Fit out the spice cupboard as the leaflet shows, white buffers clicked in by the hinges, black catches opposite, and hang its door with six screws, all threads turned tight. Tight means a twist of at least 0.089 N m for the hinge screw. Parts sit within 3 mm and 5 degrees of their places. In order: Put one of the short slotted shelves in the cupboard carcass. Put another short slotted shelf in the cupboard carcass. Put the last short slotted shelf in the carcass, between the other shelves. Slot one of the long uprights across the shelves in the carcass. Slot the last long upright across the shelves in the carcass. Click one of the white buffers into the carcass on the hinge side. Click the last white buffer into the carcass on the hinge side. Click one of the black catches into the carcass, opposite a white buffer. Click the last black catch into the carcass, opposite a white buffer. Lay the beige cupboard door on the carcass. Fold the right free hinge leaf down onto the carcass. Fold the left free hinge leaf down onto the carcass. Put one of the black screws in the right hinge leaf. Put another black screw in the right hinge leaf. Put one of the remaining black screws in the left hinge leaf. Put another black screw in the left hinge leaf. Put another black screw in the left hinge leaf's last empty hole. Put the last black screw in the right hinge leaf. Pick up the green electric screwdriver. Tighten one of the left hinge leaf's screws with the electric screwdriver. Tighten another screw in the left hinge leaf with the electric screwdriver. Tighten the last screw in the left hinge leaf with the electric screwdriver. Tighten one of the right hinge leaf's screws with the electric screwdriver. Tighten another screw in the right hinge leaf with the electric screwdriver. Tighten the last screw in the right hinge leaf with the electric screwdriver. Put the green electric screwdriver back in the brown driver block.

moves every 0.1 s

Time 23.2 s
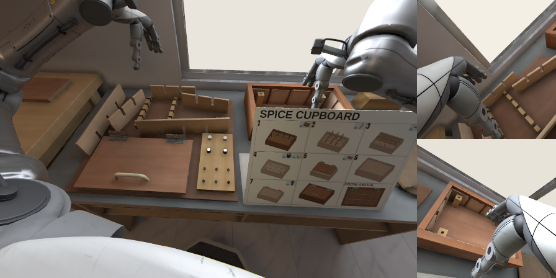C551 R574572353500600500527500596104t509490633i525612635m507613635r489613631e635557282 L452559383500600500473500404103t509510633i525388635m506387635r489387631e376553323 E516551

R500499499 L500499499
R500497499 L500497499
R501493499e500495500 L500493498e502495502
R501487498e500488500 L501486498e502488501
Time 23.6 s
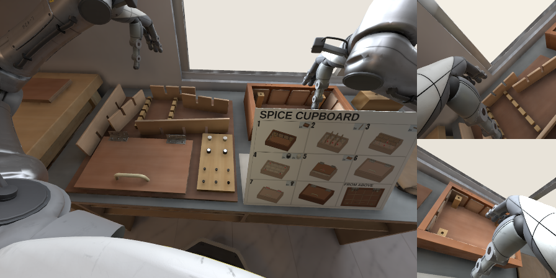C551 R574571353500600500527500596104t509490633i525612635m507613635r489613631e634557282 L452558383500600500473500404103t509510633i525388635m506387635r489387631e376553323 E516551

R501480498e500482500 L501480498e501481501
R500476498e499479501 L501475498e502479502
R500473499e499476502 L500472499e503477503
R500474499e499477501 L500474499e503478503
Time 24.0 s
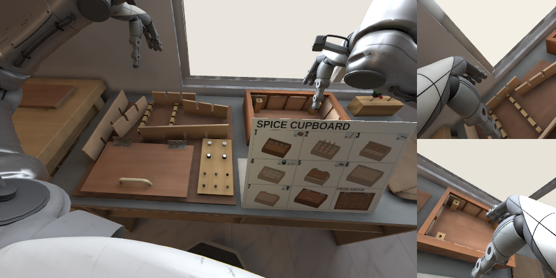C551 R574570353500600500527500596104t509490633i525612635m507613635r489613631e634557282 L452557383500600500473500404103t509510633i525388635m506387635r489387631e376553323 E516551

R501476499e499478501 L500476499e502479502
R501477499e499479500 L501477498e502479502
R500475498e499477501 L501475498e502477502
R500475498e500477501 L500476498e502478501
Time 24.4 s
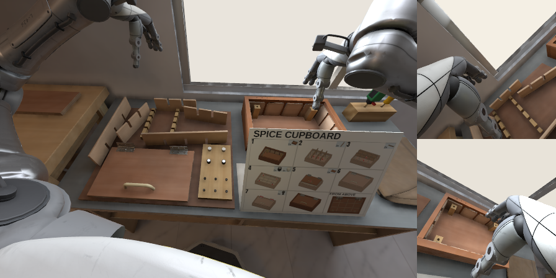C551 R574570353500600500527500596104t509490633i525612635m507613635r489613631e634557282 L452557383500600500473500404103t509510633i525388635m506387635r489387631e376553323 E516551

R500478499e500480501 L500478499e502481501
R501481499e500482500 L500481499e502482502
R501482499e500483500 L501481499e502482501
R501479498e500481500 L500479498e501481501
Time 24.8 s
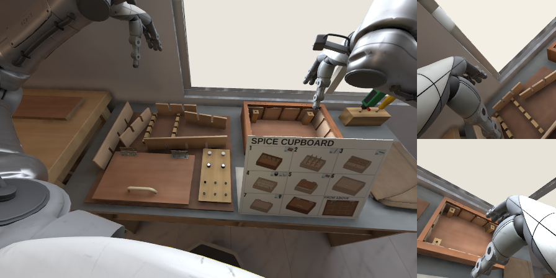C551 R574570353500600500527500596104t509490633i525612635m507613635r489613631e634557282 L452557383500600500473500404103t509510633i525388635m506387635r489387631e376553323 E516551

R500479498e499481501 L500478498e502481502
R500479498e499480501 L500478498e502481502
R500479499e499480501 L501479499e502481502
R501479499e499480500 L501479499e502480502
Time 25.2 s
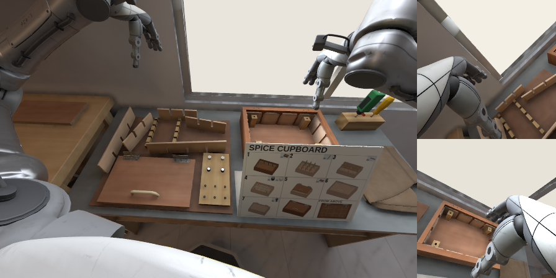C551 R574570353500600500527500596104t509490633i525612635m507613635r489613631e634557282 L452557383500600500473500404103t509510633i525388635m506387635r489387631e376553323 E516551

R501481499e500481500 L501481498e501481501
R500486498e500486499 L500486498e500486500
R500493498 L500493498e500494500
hold
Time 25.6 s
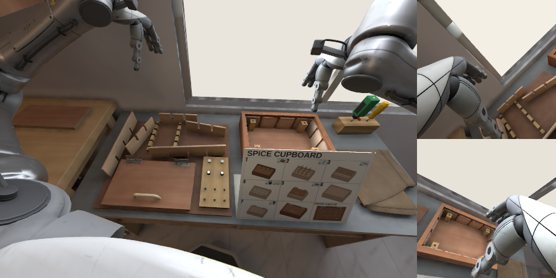C551 R574572353500600500527500596104t509490633i525612635m507613635r489613631e634557282 L452559383500600500473500404103t509510633i525388635m506387635r489387631e376553323 E516551

hold
hold
hold
hold
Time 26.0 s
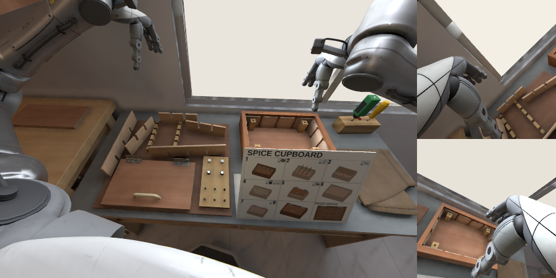C551 R574572353500600500527500596104t509490633i525612635m507613635r489613631e634557282 L452559383500600500473500404103t509510633i525388635m506387635r489387631e376553322 E516551

B499500494
B498500483
B497499467
B496499454
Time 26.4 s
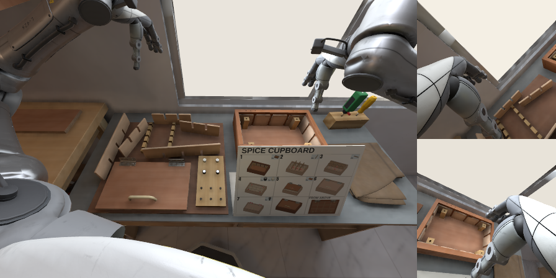C551 R574572353500600500528500596104t509490633i525612635m507613635r489613631e634557284 L452559383501600500473500404103t509510633i525388635m506387635r489387631e375553320 E516551

B495499441
B493499433
B493498426
B492498424
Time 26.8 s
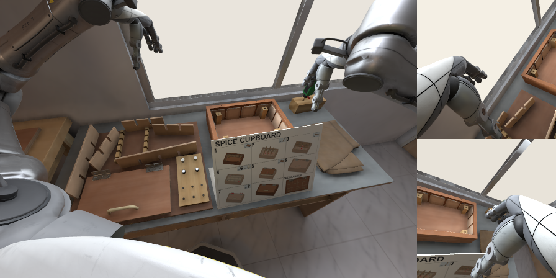C551 R574572353500600500527500596104t509490633i525612635m507613635r489613631e633557286 L452558383500600500473500404103t509510633i525388635m506387635r489387631e373552319 E516551

B493499424
B493499428
B494499435
B495498445
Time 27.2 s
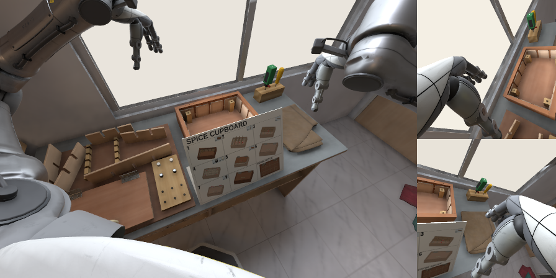C551 R574572353500600500527500596104t509490633i525612635m507613635r489613631e633557285 L452558383500600500473500404103t509510633i525388635m506387635r489387631e374552321 E516551

B496499458
B497499472
B498500487
hold
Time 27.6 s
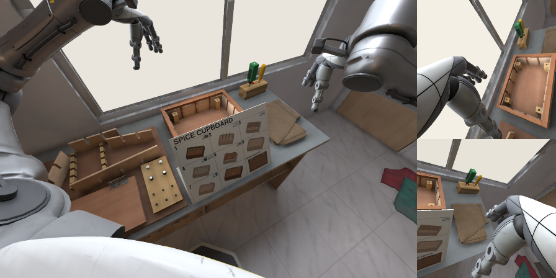C551 R574572353500600500527500596104t509490633i525612635m507613635r489613631e634557282 L452558383500600500473500404103t509510633i525388635m506387635r489387631e375552323 E516551

hold
hold
hold
hold
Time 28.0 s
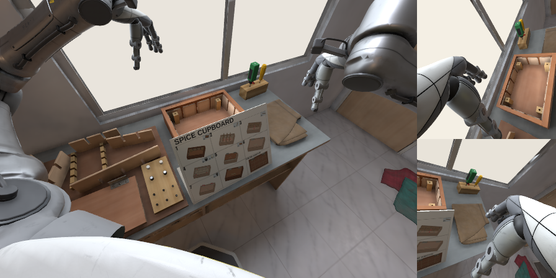C551 R574572353500600500527500596104t509490633i525612635m507613635r489613631e634557282 L452558383500600500473500404103t509510633i525388635m506387635r489387631e376553322 E516551

hold
hold
hold
E501500
E517498
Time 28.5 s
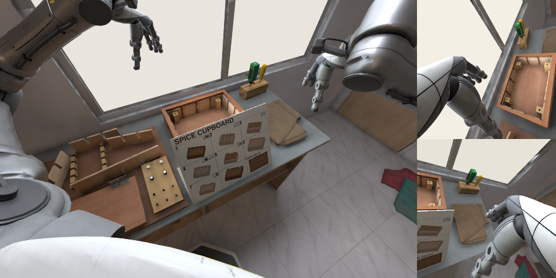C551 R574572353500600500528500596104t509490633i525612635m507613635r489613631e635557281 L452558383500600500472500404103t509510633i525388635m506387635r489387631e376552323 E516551

E544495
E574492
E590490
E584491
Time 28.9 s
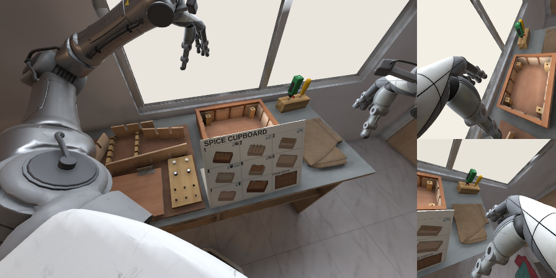C549 R605572327500600500553500585104t509490633i525612635m507613635r489613631e643557241 L496559390500600500447500415103t509510633i525388635m506387635r489387631e406553353 E532549

E557494
hold
hold
hold
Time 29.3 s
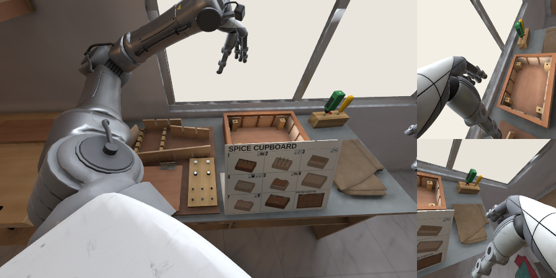C548 R618573310500600500565500576104t509490633i525612635m507613635r489613631e643558220 L519559388500600500435500424103t509510633i525388635m506387635r489387631e425553365 E541548

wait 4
Lr500502500
Lr499521500
Li501500500r499555485
Lr500563458
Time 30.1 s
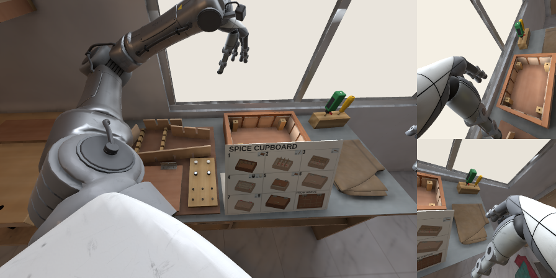C548 R618573310500600500565500576104t509490633i525612635m507613635r489613631e643558220 L520559388500600500435500424103t509510633i525388635m506387635r487428625e425553365 E541548

Lr501544444
Lr502516457
hold
Lr501500494
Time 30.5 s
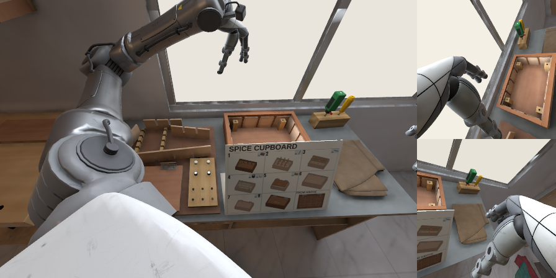C548 R618573310500600500565500576104t509490633i525612635m507613635r489613631e643558220 L520559388500600500435500424103t509510633i526388635m506387635r489457573e425553365 E541548

L498500499t501496501i500502501m500502500
L490507502501497500500t501493501i500506501m500505500
L479515507501493499500t501491500i500509500m500508500
L467523512502489499500t502490500i500508499m500510500
